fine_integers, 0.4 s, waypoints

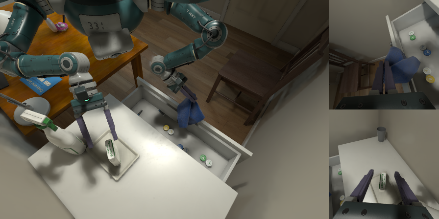R 466 -13 187, 71 18 -68, 25 -97 0, 62. L 248 333 47, 29 67 -68, 60 -68 -42, 3. Camera 661 144 668, -51 7 -86, 10 99 2
46593,-1289,18689,-27715,-3569,-11996,6164,24843,33302,4688,-23316,-6634,-6615,309

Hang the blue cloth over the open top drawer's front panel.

46590,-1288,18679,-27714,-3570,-12014,6164,23014,35106,742,-23322,-6634,-6602,374
